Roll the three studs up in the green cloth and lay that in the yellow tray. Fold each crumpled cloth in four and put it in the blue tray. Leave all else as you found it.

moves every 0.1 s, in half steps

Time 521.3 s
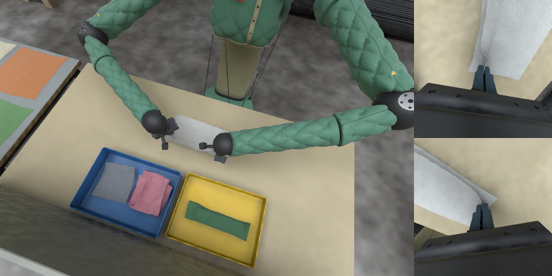C567 R467707344512596524411521460002e385646433 L528707320507598521532478592002e641605321

R497502495491500504507 L501502494493500502508
R497500497490500508516 L499500496489500501520
R496494499487500509500 L497496497489500503500
R496494499485500509522 L499494496488500505521
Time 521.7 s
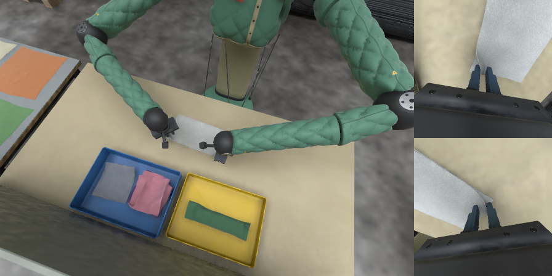C567 R466708343509598518410515459018e384645434 L527707318505599515532484593013e641604321

R494494499488500507500 L501494496489502503500
R494494499488500505503 L499494496489500503503
R492496498488500505500 L498496491491500504500
R490496498490500506500 L499496489493500502500e490498498
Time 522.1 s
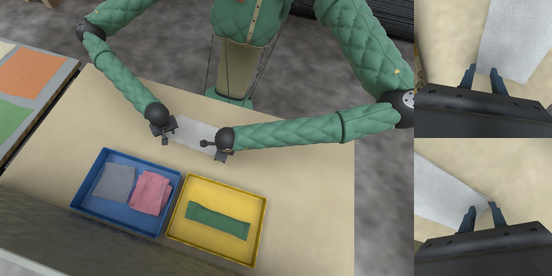C567 R464707342504600509409507458034e383644436 L527707317502600507532492594034e642603321

R487496495491502504500 L497496487493500502500
R485496494491502502503 L495496486491500502503
R485494494493502502500 L495494486493500502500
R487492493493504502503 L497494487495500503503
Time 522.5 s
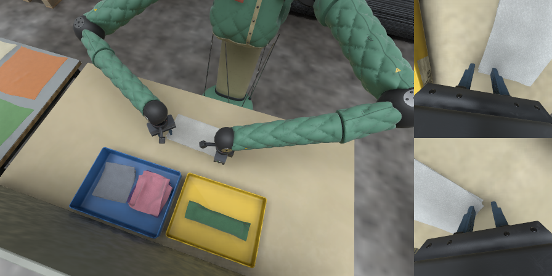C567 R461707341501600502409502459037e381644439 L526707314501600502533498595037e642602321

R490490491496506501500 L498490485
R492486492498506501504 L497486487498500500504
R494476490500506502500 L495476488
R494468490500508500500 L494468492
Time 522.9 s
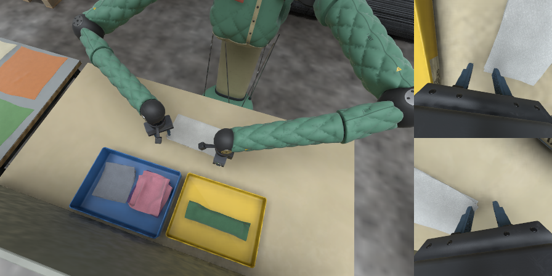C567 R458705339500600499407500462044e381643439 L525705311500600500533500595044e641600321

R496466491500508500500 L496466493
R497470495500506500500 L499472496
R500482498 L500482498
R502492500500502500503 L500492500500500500503e490500498
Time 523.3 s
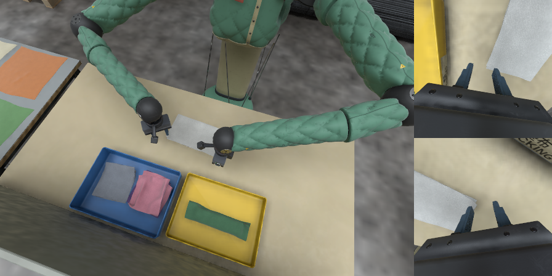C567 R457699337501600500406500467044e381641438 L523698309500600500533500595044e641598321

R502496500 Le488500497
L501498502
hold
hold
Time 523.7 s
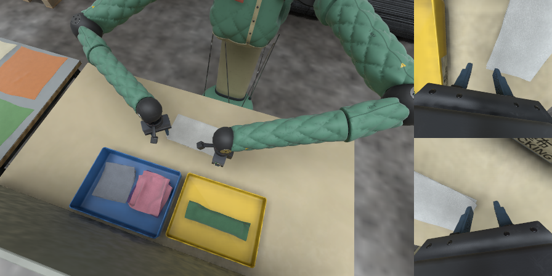C567 R457699337501600500405500468047e381641438 L523698309500600500533500595047e641597321

hold
hold
R506496500500502500500 L504496509500492502500
R508496500500504500500 L503496519500484502500
R511496499500506500500 L502496525500480500500
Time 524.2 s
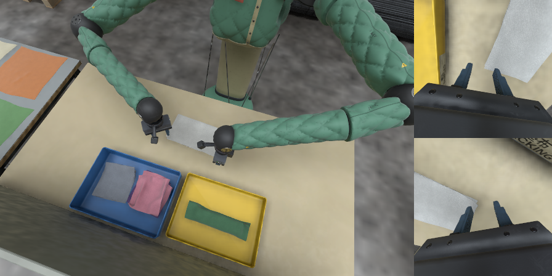C567 R458698337501600500405501469047e381641438 L523698311500600500527500596047e642597321

R511496499500508502503 L501496529500478500503
R511494499500508502500 L502496532500476500500
R513494499500508500500 L504496534500472500500
R513494499500510500500 L503494536500470500500e494506499
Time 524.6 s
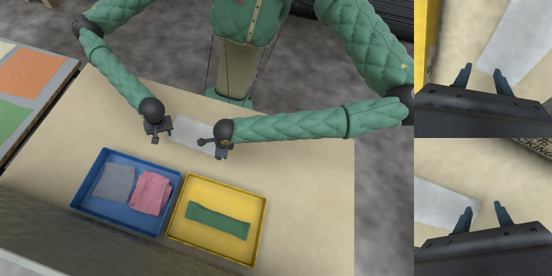C567 R460698336500600500403500475050e382642436 L523698317500600500509500600050e642598321

R513494499500510500503 L503494538500470500500e494506499
R513494499500510500500 L503494538500468500500e494508499
R515496498500510500500 L505496538502468500504e496508499
R515496498500512500500 L502496540502468500500
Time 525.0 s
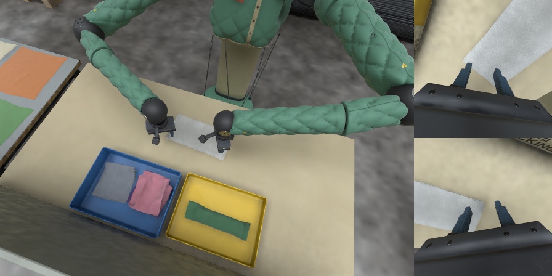C567 R462697336500600500402500482053e383642434 L524697325500600500485500599050e643598321

R517494498500512500503 L502494542500466500506
R517494498500512500500 L500496541500464500500
R519494497500512500500 L498494539500466500500
R519496497500512500500 L498496539500466500500
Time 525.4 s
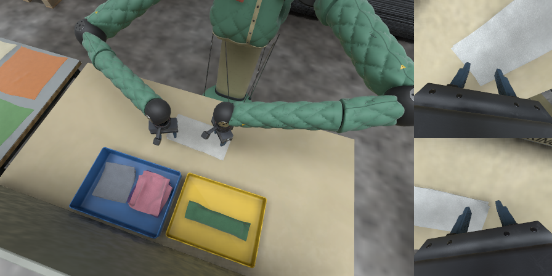C567 R466697335500600500400500492056e385644432 L524697334500600500459500591056e642599321

R519496497500514500503 L497496536500466500503e488510497
R521496497500514502500 L496496534500468500500e480508497
R524496496500514502500 L492496533500468500500e484512496
R526496496500514500500 L490498531500470500500e483512496
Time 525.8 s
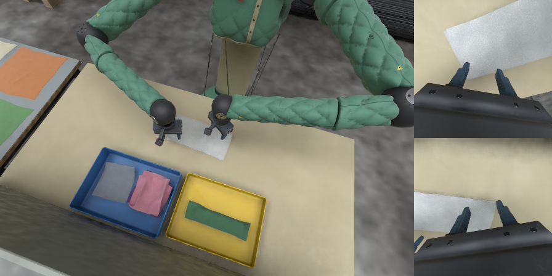C567 R470696333500600500400500502059e387645429 L522696341500600500438500578059e640600321

R528498495500516500504 L487500528500470500503
R539498491500518500500 L479498528500470500500
R554504491500520500500e535516461 L471506532500468500500
R566508492500524500500e540520456 L463510532500466500500
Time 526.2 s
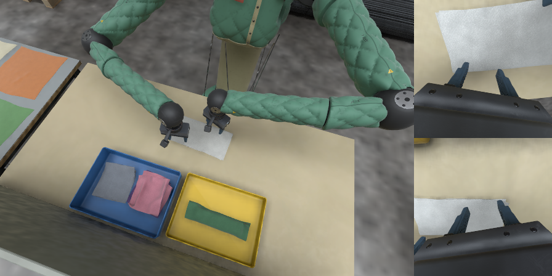C567 R478697332500600500401500516063e392648423 L518697347500600500422500562062e634603320

R573512490500526500503 L459512531500466502503
R570516491500524500500 L462514529500470502500
R564516491498522500500 L465514526500474500500
R545514495498516500500 L474516520500482500500
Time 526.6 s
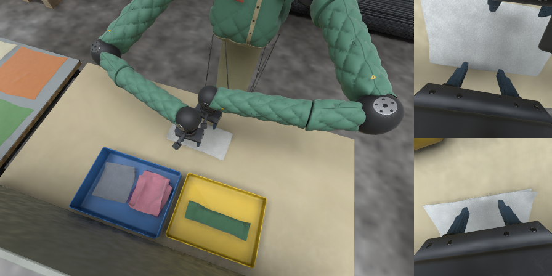C567 R492701329500600500406500533066e400653415 L509701353500600500409500542065e624608319

R532516498500510500500 L484518515500488500500
R515516500 L495516505e485512500
R506520501 L499520504
R502518500 L501518502
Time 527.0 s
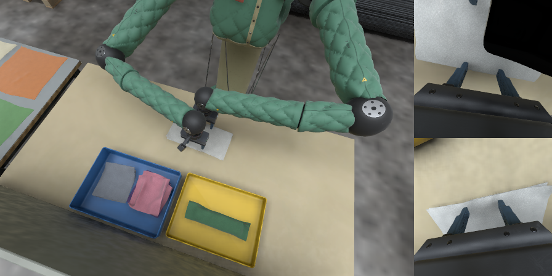C567 R496705328500600500407500538066e403656414 L507704354500600500407501537065e620611319

R501516502 L501516502
hold
hold
R500496500
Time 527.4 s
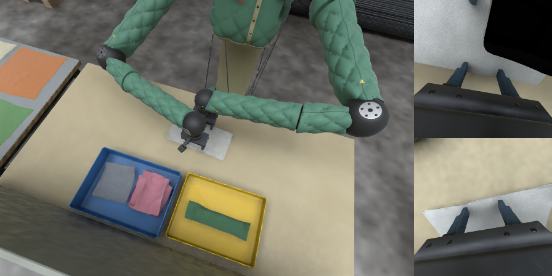C567 R496708329500600500407500537066e404657414 L507708355500600500407500538065e620613319

hold
R502498500
R502502500 L502502500
R501506502 L502508500
R501508502 L501510502
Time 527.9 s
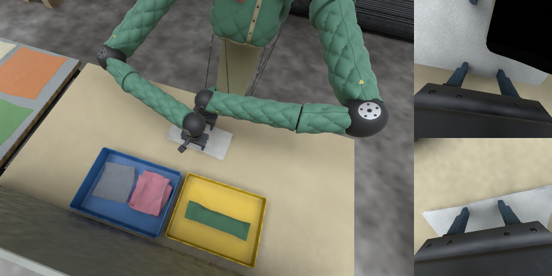C567 R496709328500600500407500537066e404658414 L507709354500600500407500538065e620613319

R501508502 L500508502
R501506502 L500504502
hold
R502506500500500500495 L502502500500500500496
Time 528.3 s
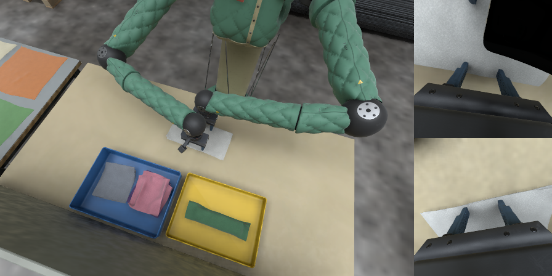C567 R496709328500600500407500537066e404658414 L507709355500600500407500538065e620614319

hold
R501506502500500500495 L501502502500500500496
hold
R501506502500500500494 L502502500500500500494
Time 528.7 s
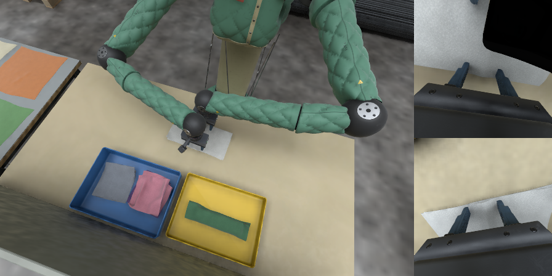C567 R496709328500600499407500537061e404658414 L507709355500600500407500538061e620614319

hold
hold
hold
R501506502500500500494 L501502502500500500495
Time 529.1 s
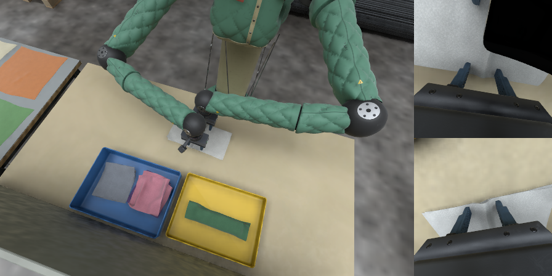C567 R496709328500600499407500537051e404658414 L507709354500600500407500538051e620614319

hold
R501506502500500500494 L501502502500500500494
hold
R501506502500500500495 L501502502500500500495
